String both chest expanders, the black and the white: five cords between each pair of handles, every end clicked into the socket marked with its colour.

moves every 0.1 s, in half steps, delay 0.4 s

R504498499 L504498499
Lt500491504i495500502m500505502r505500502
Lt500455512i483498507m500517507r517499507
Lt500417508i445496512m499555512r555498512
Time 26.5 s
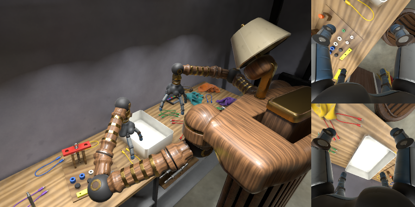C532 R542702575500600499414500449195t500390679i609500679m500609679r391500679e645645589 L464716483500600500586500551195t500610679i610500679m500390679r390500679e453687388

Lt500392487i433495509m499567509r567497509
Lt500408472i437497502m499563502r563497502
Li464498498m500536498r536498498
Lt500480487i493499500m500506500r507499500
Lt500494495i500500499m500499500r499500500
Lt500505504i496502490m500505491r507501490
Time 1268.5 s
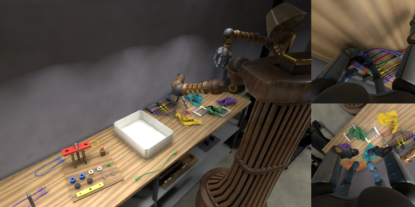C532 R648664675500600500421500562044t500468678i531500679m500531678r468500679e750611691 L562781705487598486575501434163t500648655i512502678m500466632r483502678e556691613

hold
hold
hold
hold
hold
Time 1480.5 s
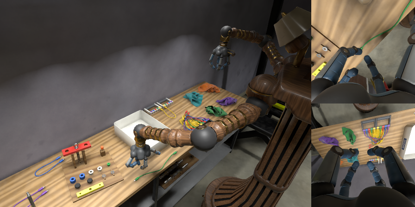C532 R633655648500600500402500519044t500468678i531500679m500531678r468500679e730608681 L486763479501600500577499563163t500648655i517500679m500466632r483500679e559645421

hold
hold
hold
hold
hold
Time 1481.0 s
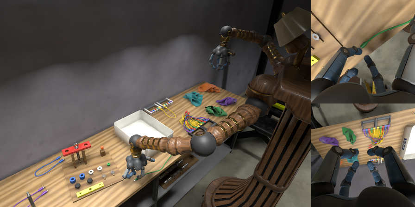C532 R633654648500600500402500519044t500468678i531500679m500531678r468500679e730607681 L483770472501600500571499570163t500648655i517500679m500466632r483500679e559650421

hold
L505508505
L505520509500498502500
L508532515
L511538517500498500500
L508536511498498500500
L505530505e492520515
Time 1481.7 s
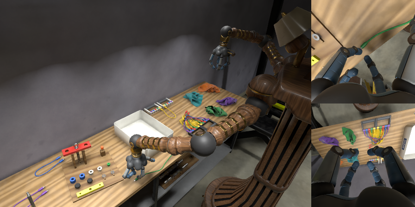C532 R633654648500600500402500519044t500468678i531500679m500531678r468500679e730607681 L483770473500600500571500570163t500648655i517500679m500466632r483500679e559650421

L505520503e492512513
L502510502
L502504500
hold
Li500500501
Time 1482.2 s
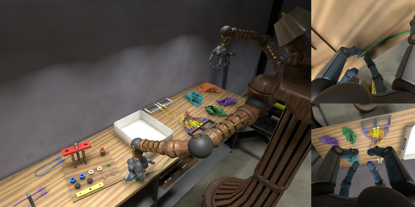C532 R633654648500600500402500519044t500468678i531500679m500531678r468500679e730607681 L484780476500600499570500571163t500648655i517500679m500466632r483500679e558656424

Li501499501r500500501
Li501499502
Li502499502
Lr499500501
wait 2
Li483500490r516500491
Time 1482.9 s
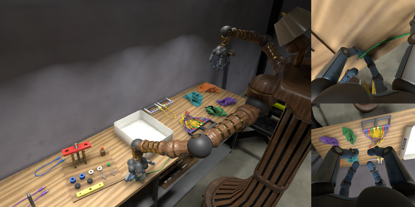C532 R633654648500600500402500519044t500468678i531500679m500531678r468500679e729607681 L484782476500600499570501571163t500648655i516500679m500466632r483500679e557657424

Lr517500490
Li485500491r515500492
Li487500493r513500493
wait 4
Li488500493
hold
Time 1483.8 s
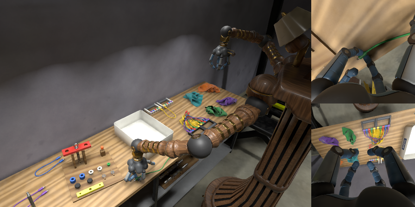C532 R633654648500600500402500519044t500468678i531500679m500531678r468500679e730607681 L484782476500600499570501571163t500648655i514500678m500466632r486500678e557657424

hold
L504492499
L504482499
L502478500
L502478500
hold
L502492500
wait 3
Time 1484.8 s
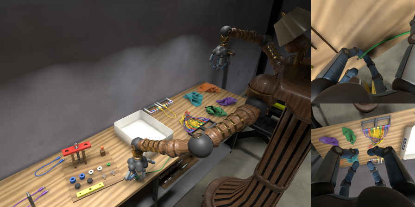C532 R633654648500600500402500519044t500468678i531500679m500531678r468500679e730607681 L484779476500600499570501571163t500648655i514500678m500466632r486500678e558655423

L504498501
hold
hold
hold
L504486501
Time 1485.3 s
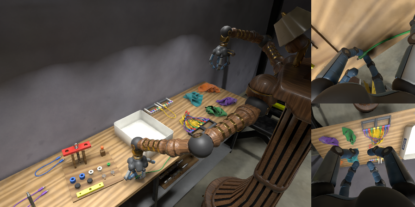C532 R633654648500600500402500519044t500468678i531500679m500531678r468500679e730607681 L484778476500600499570501571163t500648655i514500678m500466632r486500678e558655423

L507470503
L509452507e498468498
L512438510502502500500e501462494
L514430510e501460494
L514430512e501460496
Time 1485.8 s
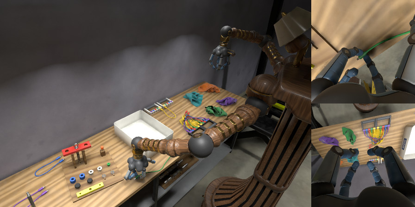C532 R633655648500600500402500519044t500468678i531500679m500531678r468500679e730607681 L485776476500600499570501571163t500648655i514500678m500466632r486500678e558653422

L515428516500502500500e502460498
L519428517e505458495
L526424524502504498500e507454495
L533418530502506498500e506448499
L538416535e506446501
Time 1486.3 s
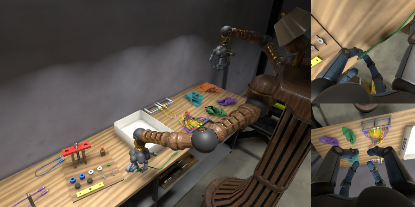C532 R633654648500600500402500519044t500468678i531500679m500531678r468500679e730607681 L487761479499600500571500571163t500648655i514500678m500466632r486500678e560643420

L543416542500504498500e503452506
L545416544500508498500e503450508
L545418544500508498500e503450510
L547418544500506498500e505450509
L547416546502506500500e506448513
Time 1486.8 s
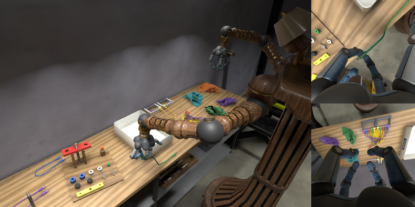C532 R633655648500600500402500519044t500468678i531500679m500531678r468500679e730607681 L494740486499600501573500568163t500648655i514500678m500466632r486500678e563628418

L547416546502506500500
L547416546500506498500
L545414548500506498500e500476512
L545414548502506498500e497490508
L544414550502506498500e489504510
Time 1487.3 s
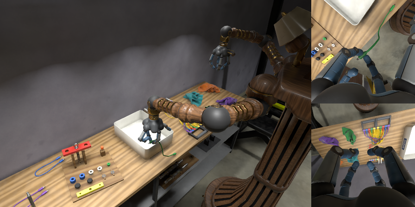C532 R633655648500600500402500519044t500468678i531500679m500531678r468500679e729607681 L506717499499600500578501563163t500648655i514500678m500466632r486500678e566612419

L544412552500506498500e480514515
L545414556500506498500e471522522
L543412556500506498500e472502532
L543410558500506498500e469496539
L545410560500506498500e466496545
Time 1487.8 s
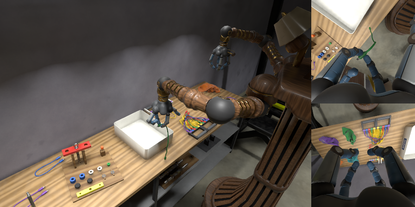C532 R633654648500600500402500519044t500468678i531500679m500531678r468500679e729607681 L518694512499600501581500559163t500648655i514500678m500466632r486500678e567605420

L543412558500506498500
L541414561500506498500
L539424573500504498500
L535440588500504500500
L527462601500504500500e454488596
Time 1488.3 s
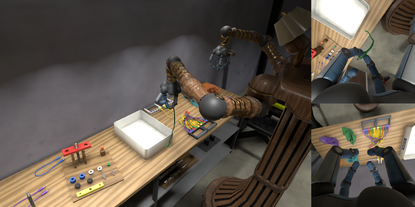C532 R633654648500600500402500519044t500468678i531500679m500531678r468500679e729607681 L529669527499600500584500554163t500648655i514500678m500466632r486500678e561605427

L520482608502504500500e445512607
L516492609502504500500e454510610
L516492609500504500500e466496612
L516490609e474490613
L518492607502502502500e482492610
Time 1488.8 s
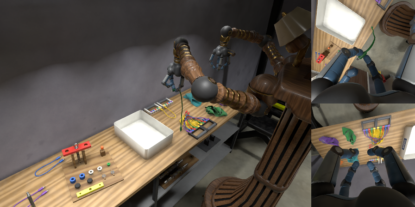C532 R633654648500600500402500519044t500468678i531500679m500531678r468500679e729607681 L539652549499600500587500550163t500648655i514500678m500466632r486500678e554596447

L517494599502504502500e489496601
L513494585e493500588
L509494559e495502563
L507496533e498504539
L504498512e499504518
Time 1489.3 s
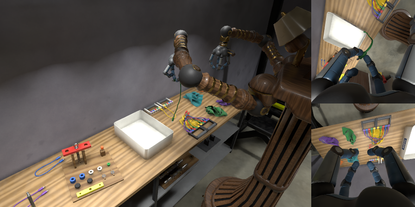C532 R633655648500600500402500519044t500468678i531500679m500531678r468500679e729607681 L542650580500600499588500547163t500648655i514500678m500466632r486500678e545595477

L502498500e499502508
hold
L502498498502502500500
hold
hold
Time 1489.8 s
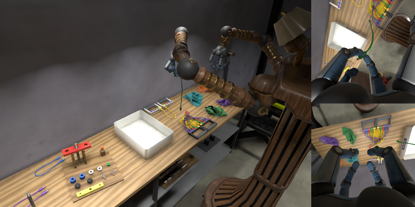C532 R633655648500600500402500519044t500468678i531500679m500531678r468500679e730607681 L544649595500600500589500546163t500648655i514500678m500466632r486500678e544595491

hold
hold
hold
hold
hold
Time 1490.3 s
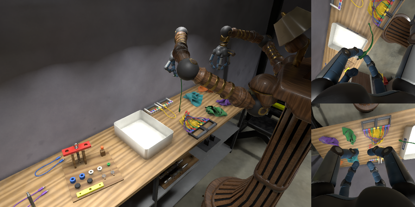C532 R633655648500600500402500519044t500468678i531500679m500531678r468500679e730607681 L544649595500600501589500545163t500648655i514500678m500466632r486500678e544595491

L501500496
hold
hold
hold
hold
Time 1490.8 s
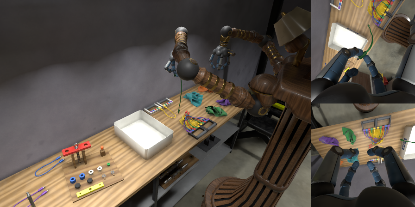C532 R633655648500600500402500519044t500468678i531500679m500531678r468500679e730607681 L544649595500600501589500546163t500648655i514500678m500466632r486500678e544595491

B501500497
B505498486
L504498499 B512496471
B517494457
B522492446
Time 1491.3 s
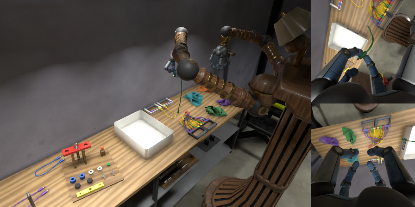C532 R633655648500600500402500519044t500468678i531500679m500531678r468500679e730607681 L544649594500600501589500546163t500648655i514500678m500466632r486500678e544595491

B525491437
B527490432
B527490430
B526490432
B524491437
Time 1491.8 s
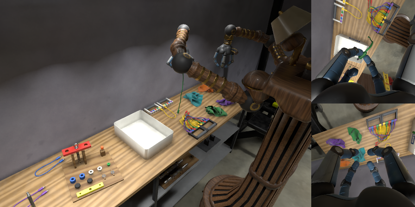C532 R649655666500600500406500533044t500468678i531500679m500531678r468500679e754607684 L553649626500600501595499531163t500648655i514500678m500466632r486500678e538595530

B521492445
B516494456
B511496470
B506498486
hold
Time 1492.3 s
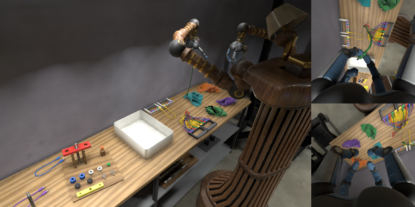C532 R681655687499600500416500554044t500468678i531500679m500531678r468500679e783607682 L578649671500600500600500509163t500648655i514500678m500466632r486500678e539595575

hold
hold
hold
hold
hold
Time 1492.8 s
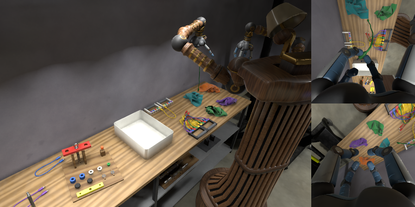C532 R695655694499600500422499562044t500468678i531500679m500531678r468500679e796607678 L591649688500600500600500499163t500648655i514500678m500466632r486500678e543595595

hold
hold
hold
hold
hold
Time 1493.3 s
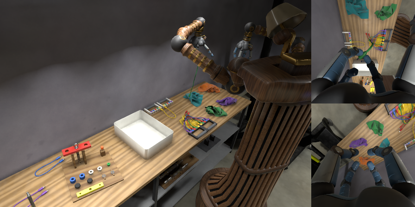C532 R695655694499600500422500562044t500468678i531500679m500531678r468500679e796607678 L591649688500600500600500499163t500648655i514500678m500466632r486500678e543595595

L502512500
L502528500
L502552500
L500572502e490536514
L500582502e490540516
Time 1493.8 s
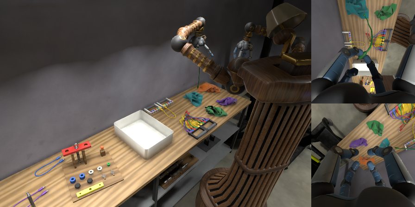C532 R695654694499600500422500562044t500468678i531500679m500531678r468500679e796607678 L591649688500600501600500499163t500648655i514500678m500466632r486500678e543595595

L500584502e490544516
L502584502e490544514
L502584502e492546517
L496584501500500500500e490550514
L488582500500498500500e489550510
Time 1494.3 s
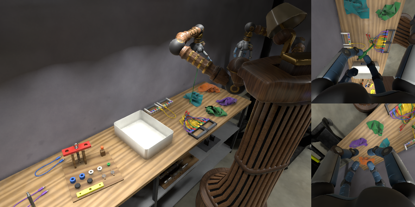C532 R695654694499600500422500562044t500468678i531500679m500531678r468500679e796607678 L591665689500600500600500499163t500648655i514500678m500466632r486500678e540602597

L479580497502494500500e488544502
L471578492502490500500e487542496
L466576491502488500500e487544494
L464578491502488500500e487546492
L462578491500490500500
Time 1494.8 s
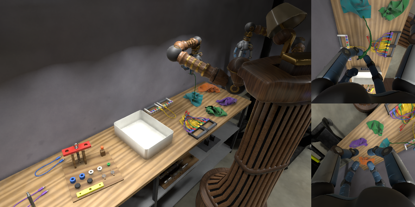C532 R695655694499600500422500562044t500468678i531500679m500531678r468500679e796607678 L589692690500600499600500500163t500648655i514500678m500466632r486500678e536617599

L465576493500490500500
L465574493502488502500
L462574491502488502500e493540493
L456570488504488501500e489536483
L449566485504488501500e489536479
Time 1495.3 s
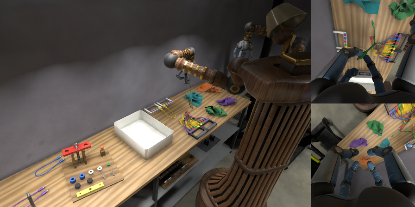C532 R695654694499600500422500562044t500468678i531500679m500531678r468500679e796607678 L580712688500600499599500510163t500648655i514500678m500466632r486500678e533626596

L445560482507488503500
L438554479508488503500
L432546478508488503500
L430544476509486505500e486524460
L430542476509486505500e490520459
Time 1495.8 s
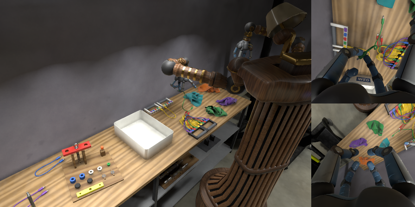C532 R695654694499600500422500562044t500468678i531500679m500531678r468500679e796607678 L568733686500600501598500522163t500648655i514500678m500466632r486500678e530637591

L430538476509488505500e490528461
L430538478511488504500e492528459
L432544476511486504500e492528459
L430540476511486506500
L432542476509488505500
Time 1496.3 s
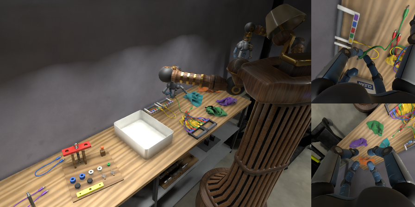C532 R694654694499600500422500562044t500468678i531500679m500531678r468500679e796607679 L547748680496600509594501535163t500648655i514500678m500466632r486500678e525646576

L432540478509488505500e498528472
L440546479509488505500
L464552487507492503500
L487556492
L497544496e507532509
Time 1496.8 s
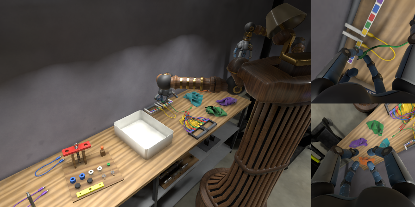C532 R694654694499600500422500562044t500468678i531500679m500531678r468500679e796607678 L528759675491598516589501545163t500648655i514500678m500466632r486500678e523653566

L502526500e506516511
L504510499e503508510
L504502497500500502500e501502508
Le501502506
hold
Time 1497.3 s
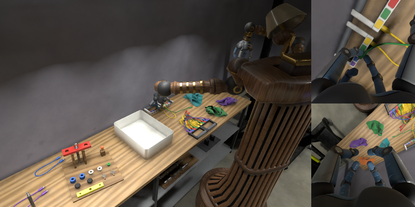C532 R694654694499600500422500562044t500468678i531500679m500531678r468500679e796607678 L519773672489598519586500551163t500648655i514500678m500466632r486500678e524662562

hold
hold
hold
hold
hold
